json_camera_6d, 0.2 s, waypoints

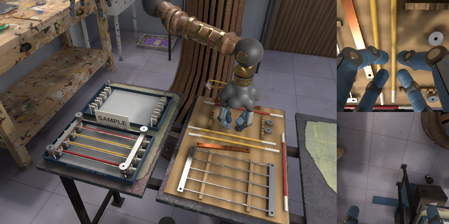R -417 -562 1415, 1 76 65, 63 50 -59, 195, tips 0 -110 179, 109 0 179, 0 109 179, -109 0 179. L 236 40 949, 1 76 65, -48 -57 67, 26, tips 0 23 179, 23 0 179, 0 -23 178, -23 0 179. Camera 730, -1 -76 -65
{"right": {"position": [-0.417, -0.562, 1.415], "rotation": [0.774, -0.417, 0.476, 0.633, 0.502, -0.589], "gripper": 0.195, "thumb": [0.000, -0.110, 0.179], "index": [0.109, 0.000, 0.179], "middle": [0.000, 0.109, 0.179], "ring": [-0.109, 0.000, 0.179]}, "left": {"position": [0.236, 0.040, 0.949], "rotation": [-0.880, 0.313, -0.357, -0.475, -0.571, 0.670], "gripper": 0.026, "thumb": [0.000, 0.023, 0.179], "index": [0.023, 0.000, 0.179], "middle": [0.000, -0.023, 0.178], "ring": [-0.023, 0.000, 0.179]}}

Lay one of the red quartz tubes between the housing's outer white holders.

{"right": {"position": [-0.417, -0.562, 1.415], "rotation": [0.775, -0.417, 0.475, 0.632, 0.503, -0.589], "gripper": 0.195, "thumb": [0.000, -0.110, 0.179], "index": [0.109, 0.000, 0.179], "middle": [0.000, 0.109, 0.179], "ring": [-0.109, 0.000, 0.179]}, "left": {"position": [0.236, 0.049, 0.957], "rotation": [-0.880, 0.313, -0.357, -0.475, -0.570, 0.670], "gripper": 0.027, "thumb": [0.000, 0.023, 0.179], "index": [0.023, 0.000, 0.179], "middle": [0.000, -0.023, 0.179], "ring": [-0.023, 0.000, 0.178]}}
